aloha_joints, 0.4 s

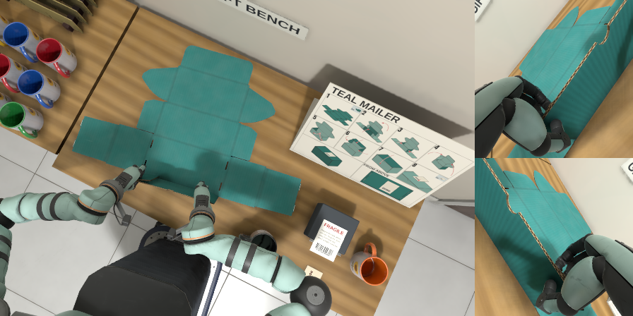R joints 66 50 -75 123 57 -88 103, 438 -79 90, 0 0 -100, 96 28 0, 5, tips 14 25 88, 16 49 87, 6 37 59. L joints 38 43 -46 127 57 -105 90, 431 119 88, 0 0 -100, -98 20 0, 2, tips 14 -28 87, 16 -48 86, 6 -37 59. Torso joints 248. Base. Camera 478 -181 1090, 10 4 -99, 31 -95 -1
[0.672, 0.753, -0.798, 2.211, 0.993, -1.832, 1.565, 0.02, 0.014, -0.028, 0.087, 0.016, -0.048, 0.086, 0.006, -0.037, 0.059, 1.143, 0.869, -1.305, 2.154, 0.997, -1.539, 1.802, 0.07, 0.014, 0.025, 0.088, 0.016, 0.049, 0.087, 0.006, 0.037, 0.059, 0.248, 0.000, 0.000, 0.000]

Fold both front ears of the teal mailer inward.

[0.678, 0.731, -0.809, 2.212, 0.992, -1.857, 1.585, 0.00, 0.016, -0.040, 0.083, 0.017, -0.039, 0.084, 0.006, -0.037, 0.056, 1.146, 0.848, -1.308, 2.155, 0.999, -1.563, 1.823, 0.00, 0.015, 0.036, 0.085, 0.017, 0.042, 0.085, 0.005, 0.038, 0.056, 0.248, 0.000, 0.000, 0.000]
